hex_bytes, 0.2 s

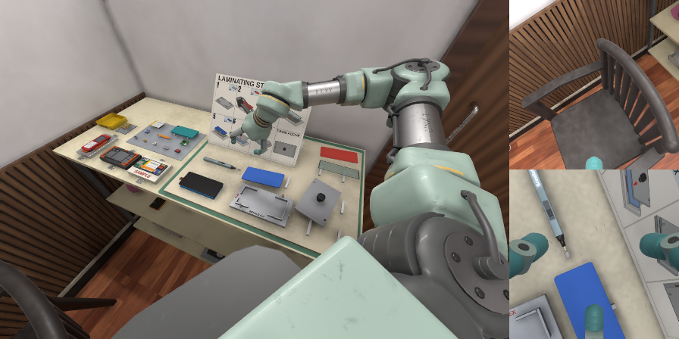R -24 417 531, -32 85 43, 93 19 32, 82, tips 0 -49 147, 42 25 147, -42 25 147. L -589 243 -77, -60 58 55, 57 -16 80, 142, tips 0 82 147, 71 -41 147, -71 -41 147. Base. Head -33 47. Camera 579, 0 73 68, 100 0 0

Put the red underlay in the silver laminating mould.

7E5A4468D6A389288A6B5800800800800800800800800800800800800800800800000800800800800800800800800800800800800800800
